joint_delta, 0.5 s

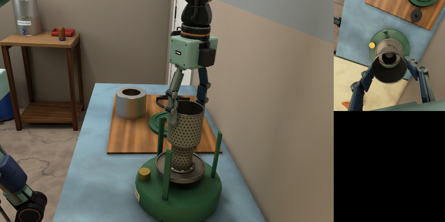R joints 2 48 -25 62 19 74 29, 637 -162 260, 0 -1 -100, 81 59 0, 85. Torso joints 396. Base. Camera 497 -784 568, 13 89 -44, 99 -11 7

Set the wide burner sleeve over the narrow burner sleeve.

R501536514545510419490491 B500500500
